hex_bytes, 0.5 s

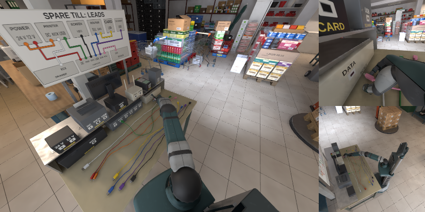R -51 747 936, -57 71 41, 58 0 81, 18, tips 15 24 124, 15 70 125, 6 44 74. Base. Head -28 42. Camera 766, 0 67 74, 100 0 0

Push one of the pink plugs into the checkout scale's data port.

82F78C7F68188017EBCE6800800800800800800800800800800800800800800
